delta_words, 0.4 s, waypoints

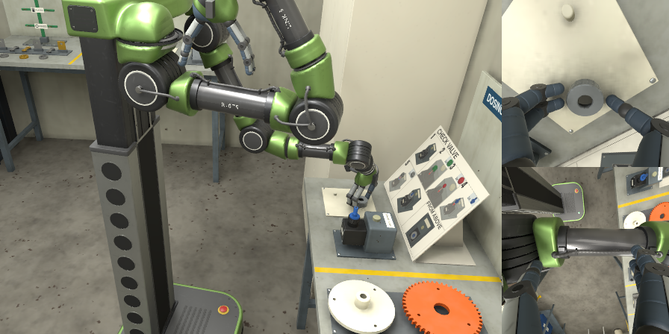R -63 312 904, 0 100 0, 98 0 -20, 126, tips 0 -74 146, 12 74 147, -12 74 147. L 421 937 1274, 0 100 0, 74 0 67, 57, tips 0 37 136, 12 -36 137, -12 -36 136. Base. Camera 1802, 2 53 85, 100 -3 0

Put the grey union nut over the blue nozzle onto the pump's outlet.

R right 0t500500500 L down 1 close 2t500498497i500502497m500502497 B500500500
